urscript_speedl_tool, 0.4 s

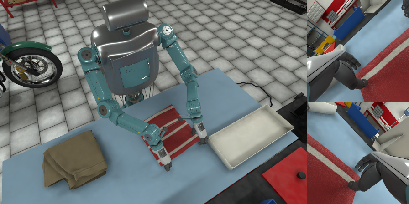R 37 935 280, -2 100 3, 52 4 -86, 46, tips 15 16 124, 21 78 125, 4 77 125. L 239 934 414, -2 100 3, -55 -3 84, 46, tips 15 -16 124, 21 -77 125, 4 -77 125. Base. Camera 956, -2 81 59, 100 2 0

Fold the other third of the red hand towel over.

speedl(in_tool([0.000, 0.001, 0.014, 0.00, 0.00, 0.00]), a=5) # right
rq_move(136) # right
set_thumb([0.000, 0.008, 0.000]) # right
set_index([0.000, -0.005, 0.000]) # right
set_middle([0.000, -0.006, 0.002]) # right
speedl(in_tool([0.000, -0.001, 0.014, 0.00, 0.00, 0.00]), a=5) # left
rq_move(136) # left
set_thumb([0.000, -0.010, 0.000]) # left
set_index([0.000, 0.006, 0.000]) # left
set_middle([0.000, 0.006, 0.002]) # left
set_base([0.000, 0.000, 0.000])
